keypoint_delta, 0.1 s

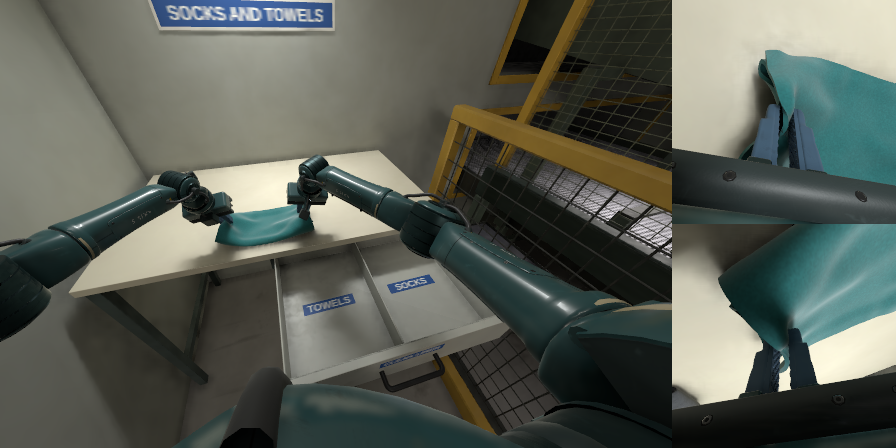R -109 430 587, -27 86 43, -95 -19 -23, 11. L -336 432 531, 2 86 51, 96 -16 23, 11. Base. Head -15 40. Camera 1312, 0 64 77, 100 0 0

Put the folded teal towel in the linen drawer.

R508474470511505494519507502 L517478496498504493506499500 B500500500
